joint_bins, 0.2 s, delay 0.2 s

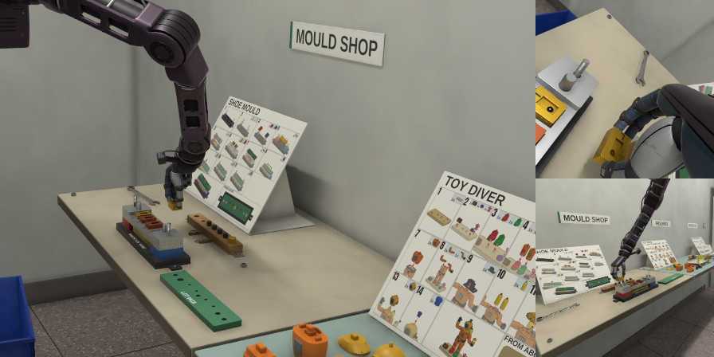R joints 63 54 -122 83 -22 17 70, 383 -227 84, 1 1 -100, 30 95 1, 30, tips 13 17 105, 20 59 105, 5 60 105, -8 35 47, -18 35 43. Torso joints 854. Base. Camera -599 -1531 594, 68 69 -27, 72 -69 4

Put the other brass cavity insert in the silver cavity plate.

135 126 122 122 106 166 100 48 128 128 128 128 128 128 128 128 128 128 128 128 128 128 128 128 128 128 128
